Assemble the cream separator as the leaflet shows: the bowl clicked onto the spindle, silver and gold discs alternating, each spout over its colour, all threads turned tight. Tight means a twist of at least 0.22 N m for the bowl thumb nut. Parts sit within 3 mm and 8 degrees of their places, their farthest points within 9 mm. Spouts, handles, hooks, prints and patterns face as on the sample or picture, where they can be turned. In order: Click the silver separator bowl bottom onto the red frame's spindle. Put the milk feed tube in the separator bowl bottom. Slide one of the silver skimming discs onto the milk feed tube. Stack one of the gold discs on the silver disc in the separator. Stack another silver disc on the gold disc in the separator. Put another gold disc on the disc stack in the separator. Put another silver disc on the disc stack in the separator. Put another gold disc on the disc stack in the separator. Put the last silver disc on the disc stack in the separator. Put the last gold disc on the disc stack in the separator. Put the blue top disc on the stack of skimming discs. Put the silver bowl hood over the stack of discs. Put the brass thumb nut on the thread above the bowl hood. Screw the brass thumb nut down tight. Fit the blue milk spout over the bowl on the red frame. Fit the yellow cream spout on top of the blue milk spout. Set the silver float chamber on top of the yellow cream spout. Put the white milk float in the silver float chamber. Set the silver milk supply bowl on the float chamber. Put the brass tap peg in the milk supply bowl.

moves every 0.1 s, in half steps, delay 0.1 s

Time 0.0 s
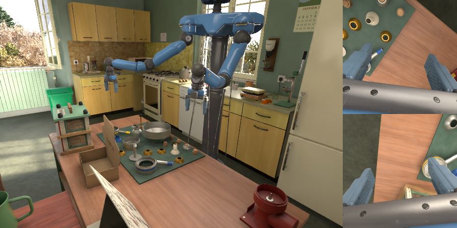C520 R376592656500600500587500450094e455537668 L535587519500600500587500450094e583552578

hold
B501501497
B502504490
B504509479
B506513469
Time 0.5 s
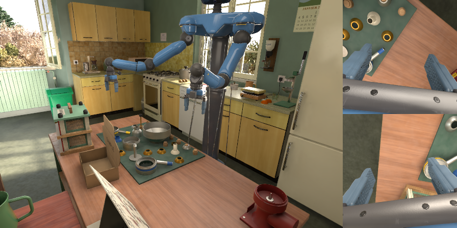C520 R377592661500600500585500447094e456537671 L531587519500600500585500447094e582552576

L502500498 B508517460
R502498498 B510520451
B512523443
B513525437
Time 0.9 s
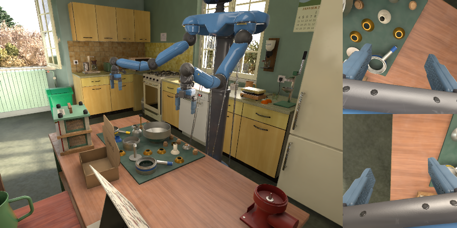C520 R383592684500600500576500435094e463537682 L515587520500600500576500435094e573552570

B514527431
B516529427
B517531424
B517531423
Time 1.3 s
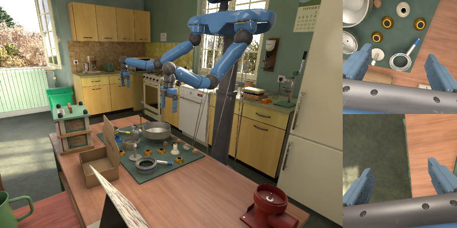C520 R399592717500600500560500420094e476537696 L490587527500600500560500420094e558552562

B516530423
B516530424
B515529426
B515528430
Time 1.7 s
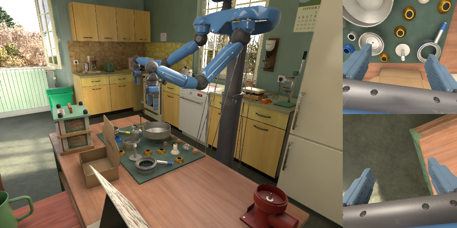C520 R419592742500600500542500409094e488537706 L469587538500600500542500409094e545552559

B514526436
B512523443
B510520450
B508516458
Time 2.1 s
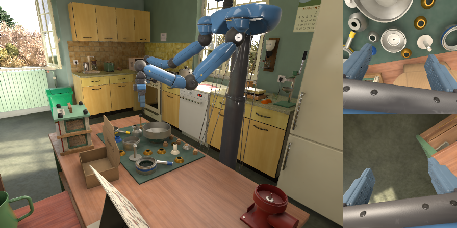C520 R442592762500600500524500403094e504537713 L452587553500600500524500403094e530552558

B506513468
B504509478
B502505488
hold
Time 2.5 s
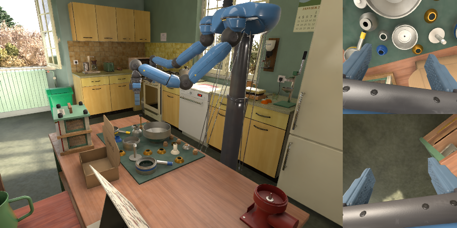C520 R455592770500600500514500401094e513537716 L445587561500600500514500401094e522552559

hold
hold
hold
hold
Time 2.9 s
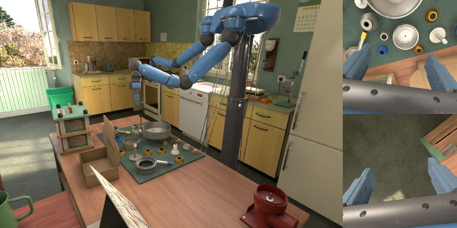C520 R455592771500600500515500401094e513537716 L445587561500600500515500401094e522552560

L500508482
L501518460500498500500
L504528440500496500500
L504534424500494500460
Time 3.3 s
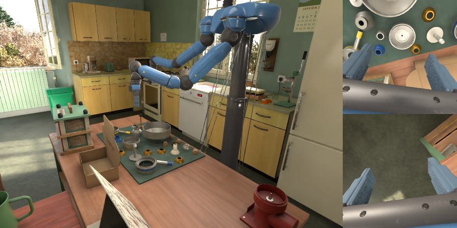C520 R455592771500600500515500401094e513537716 L446591553500600500516500401094e523553556

L503538416500494500460
L503538414500494500460
L505538414500492500460
L505538416500492502462
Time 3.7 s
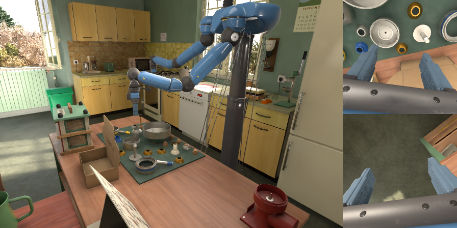C520 R455592770500600500515500401094e513537716 L446598536500600500520500402067e524553550

L502536418500494502500
L502534422498494500500
L502526436498496500500
L502520456
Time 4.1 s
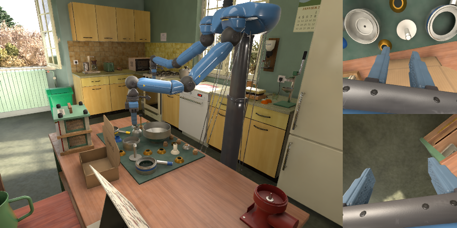C520 R455592770500600500515500401094e513537716 L447607518500600500525500403036e523551541

L501510478
hold
hold
L502498502500498500500
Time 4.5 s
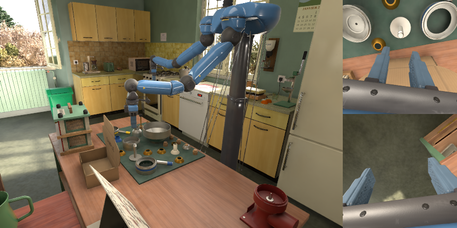C520 R455592770500600500515500401094e513537716 L447609514500600500525500403036e523550539

hold
hold
hold
R500506500e500508500 L500506500e500508500
R500520500e500522500 L500520500e500522500
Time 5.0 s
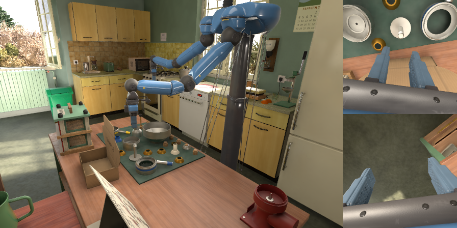C520 R455592770500600500515500401094e513537716 L447608514500600500526500404036e523550539

R500534500e500536500 L500534500e500536500
R500544500e500542500 L500544500e500542500
R500554500e500542500 L500552500e500542500
R500552500e500542500 L500550500e500540500
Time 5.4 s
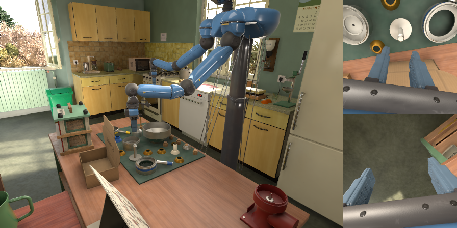C520 R455601770500600500515500401094e513546716 L447617514500600500526500404036e523559539

R500540500e500542500 L500542500e500540500
R502538500e500542500 L500540500e500542500
R502538500e500542500 L500538500e502542500
R502542500e500542500 L500540500e502542500
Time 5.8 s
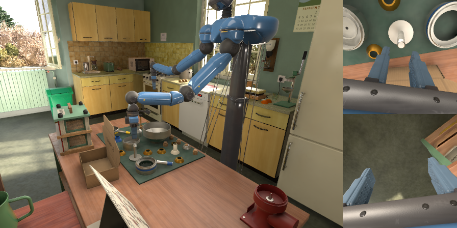C520 R455611770500600500515500401094e513556716 L447628514500600500526500404036e523569539

R500540500e500540500 L500540500e502542500
R500540500e500540500 L500540500e502542500
R500534500e500540500 L502536500e502542500
R500524500e500538500 L502524500e502540500
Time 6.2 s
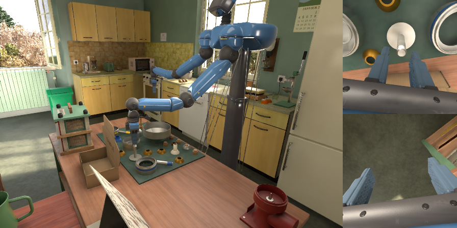C520 R455620770500600500515500401094e513565716 L447637514500600500526500404036e523578539

L500510500
hold
hold
R502502498
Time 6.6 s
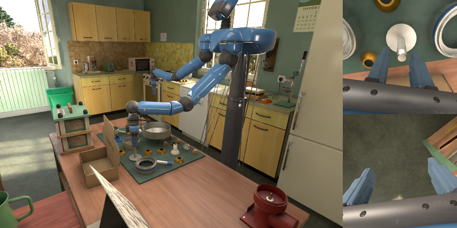C520 R454622771500600500515500401094e513567716 L447639514500600500526500404036e523581539

hold
L502502498
L502518496
L504540497
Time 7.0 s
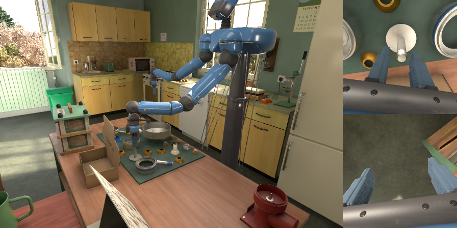C520 R455622770500600500515500401094e513568716 L447640514500600500526500404036e523581539

L504560497
L502572498
L500562500
L500546500
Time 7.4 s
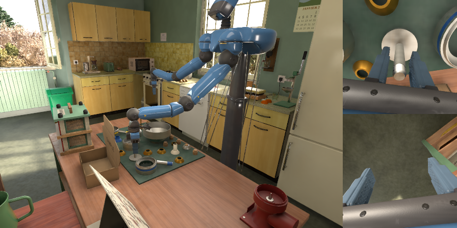C520 R455622770500600500515500401094e513568716 L448653513501600500526500404036e522579538

L500524500
hold
hold
L502498500500500500464
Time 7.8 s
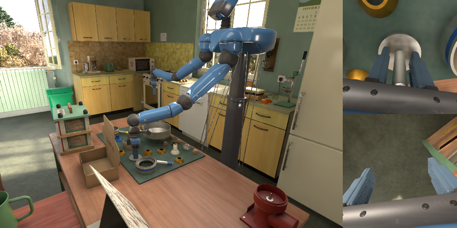C520 R455622770500600500515500401094e513568716 L448658513500600500526500404036e521578538

hold
L500500500
hold
hold
